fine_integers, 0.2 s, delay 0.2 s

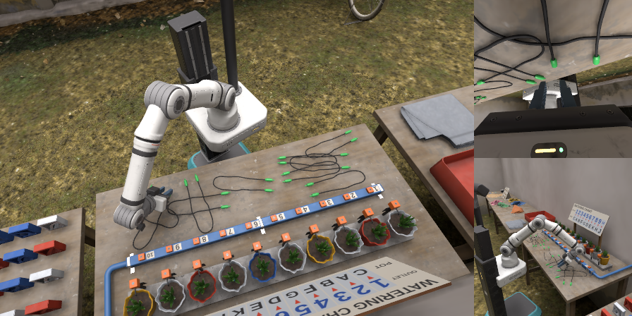R 282 -401 61, -44 56 -70, -78 -62 -1, 24. Base. Camera 802 -364 969, -45 26 -85, 56 83 -5
28175,-40121,6128,-23589,11384,9838,2427,0,0,0

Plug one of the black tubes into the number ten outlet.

28125,-40182,5716,-23594,11418,9781,2427,20,0,0
